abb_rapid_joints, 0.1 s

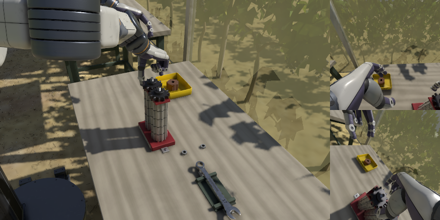R joints 103 51 -119 116 55 -44 60, 541 -166 235, 1 1 -100, 92 38 1, 47, tips 15 4 124, 15 89 125, 6 44 74, -10 39 65, -22 40 58. L joints 53 35 -57 115 32 -75 93, 576 40 292, 15 -55 -82, -96 -26 0, 69, tips 15 -5 124, 24 -89 126, 6 -89 125, -10 -40 66, -21 -39 59. Torso joints 760. Base. Camera 274 -877 677, 32 73 -61, 92 -40 1
T_ROB_R: MoveAbsJ [103.1,51.0,-119.4,115.6,55.3,-43.7,59.7], vmax, fine, tool0;
T_ROB_R: g_MoveTo 47.4;
T_ROB_R: Set_thumb [14.9,4.2,124.5];
T_ROB_R: Set_index [15.1,89.4,125.5];
T_ROB_R: Set_middle [6.1,43.7,73.8];
T_ROB_R: Set_ring [-9.7,39.3,65.0];
T_ROB_R: Set_little [-21.6,40.2,57.8];
T_ROB_L: MoveAbsJ [53.5,34.5,-56.6,115.2,32.2,-74.6,92.9], vmax, fine, tool0;
T_ROB_L: g_MoveTo 68.5;
T_ROB_L: Set_thumb [14.8,-5.1,124.4];
T_ROB_L: Set_index [24.0,-88.5,125.6];
T_ROB_L: Set_middle [5.8,-88.7,125.0];
T_ROB_L: Set_ring [-9.7,-39.9,65.5];
T_ROB_L: Set_little [-21.4,-38.8,59.3];
Set_torso [760.3];
Set_base [0.0,0.0,0.0];

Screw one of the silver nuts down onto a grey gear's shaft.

T_ROB_R: MoveAbsJ [106.2,51.3,-119.5,116.2,59.2,-44.6,57.7], vmax, fine, tool0;
T_ROB_R: g_MoveTo 46.1;
T_ROB_R: Set_thumb [14.8,4.8,124.5];
T_ROB_R: Set_index [15.1,88.9,125.5];
T_ROB_R: Set_middle [6.1,43.8,74.0];
T_ROB_R: Set_ring [-10.1,39.6,65.6];
T_ROB_R: Set_little [-21.1,39.2,59.2];
T_ROB_L: MoveAbsJ [53.7,34.5,-56.5,115.2,32.4,-74.8,92.9], vmax, fine, tool0;
T_ROB_L: g_MoveTo 68.4;
T_ROB_L: Set_thumb [14.8,-5.4,124.4];
T_ROB_L: Set_index [24.0,-89.0,125.5];
T_ROB_L: Set_middle [5.7,-89.2,125.0];
T_ROB_L: Set_ring [-9.8,-39.9,65.7];
T_ROB_L: Set_little [-20.9,-38.9,58.5];
Set_torso [758.8];
Set_base [0.0,0.1,0.0];
